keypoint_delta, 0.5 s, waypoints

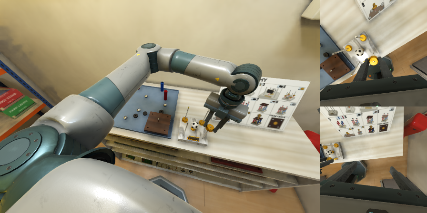R 547 246 166, 0 100 0, 88 0 -47, 128. L 234 436 256, 0 100 0, 79 0 -61, 37. Head 28 49. Camera 601, 0 75 66, 100 0 0

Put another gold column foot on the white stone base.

R500500500500500500500500500 L500583501471500522529500477
